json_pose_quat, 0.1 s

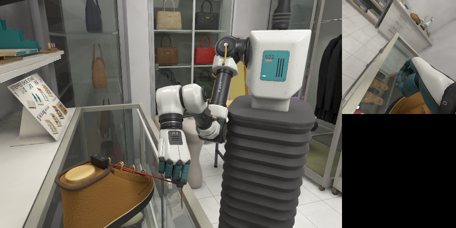R 532 -186 94, 7 -8 -99, 80 61 0, 0, tips 18 46 106, 18 58 108, 7 45 63, -10 43 56, -22 42 51. Base. Camera 998 20 446, -86 -41 -31, -43 90 0
{"arm": {"position": [0.532, -0.186, 0.094], "rotation": [0.049, 0.443, 0.895, -0.023], "gripper": 0.000, "thumb": [0.018, 0.046, 0.106], "index": [0.018, 0.058, 0.108], "middle": [0.007, 0.045, 0.063], "ring": [-0.010, 0.043, 0.056], "little": [-0.022, 0.042, 0.051]}, "base": [0.000, 0.000, 0.000]}

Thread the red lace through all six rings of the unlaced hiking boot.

{"arm": {"position": [0.536, -0.192, 0.081], "rotation": [0.044, 0.442, 0.895, -0.023], "thumb": [0.022, 0.068, 0.088], "index": [0.024, 0.036, 0.092], "middle": [0.007, 0.045, 0.064]}}
